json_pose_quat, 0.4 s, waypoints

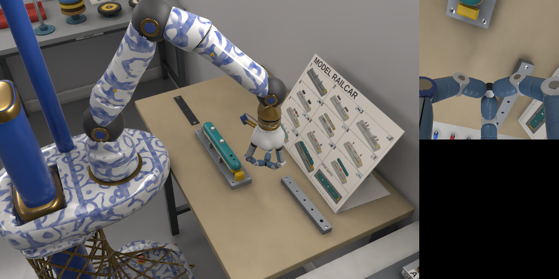R 449 -215 118, 1 -1 -100, 98 -22 1, 8, tips 0 -12 131, 11 6 132, -10 6 132. Base. Camera -10 -893 950, 29 68 -67, 91 -42 -3
{"arm": {"position": [0.449, -0.215, 0.118], "rotation": [0.007, 0.780, 0.626, -0.001], "gripper": 0.008, "thumb": [0.000, -0.012, 0.131], "index": [0.011, 0.006, 0.132], "middle": [-0.010, 0.006, 0.132]}, "base": [0.000, 0.000, 0.000]}

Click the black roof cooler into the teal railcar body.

{"arm": {"position": [0.406, -0.118, 0.105], "rotation": [0.002, 0.722, 0.692, 0.001], "gripper": 0.000, "thumb": [0.000, -0.002, 0.124], "index": [-0.003, -0.002, 0.121], "middle": [0.005, -0.003, 0.120]}}
